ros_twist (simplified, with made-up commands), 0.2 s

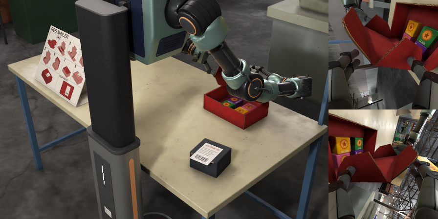R 547 -108 198, 4 95 -30, -26 30 92, 121, tips 0 -70 145, 12 68 146, -12 68 147. L 567 95 195, 28 -90 -33, -7 32 -94, 103, tips 0 61 145, 12 -59 147, -12 -59 147. Base. Camera -762 -1068 1048, 55 65 -52, 76 -65 -3

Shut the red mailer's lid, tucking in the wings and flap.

right_twist: {linear: {x: -0.060, y: -0.004, z: -0.050}, angular: {x: -0.03, y: -0.51, z: 0.00}}
right_gripper: {position: 0.120}
right_thumb: {thumb_x: 0.000, thumb_y: 0.000, thumb_z: 0.000}
right_index: {index_x: 0.000, index_y: 0.000, index_z: 0.000}
right_middle: {middle_x: 0.000, middle_y: 0.000, middle_z: 0.000}
left_twist: {linear: {x: -0.026, y: 0.003, z: -0.035}, angular: {x: 0.00, y: 0.00, z: 0.00}}
left_gripper: {position: 0.101}
left_thumb: {thumb_x: 0.000, thumb_y: 0.000, thumb_z: 0.000}
left_index: {index_x: 0.000, index_y: 0.000, index_z: 0.000}
left_middle: {middle_x: 0.000, middle_y: 0.000, middle_z: 0.000}
cmd_vel: {linear: {x: 0.000, y: 0.000}, angular: {z: 0.00}}
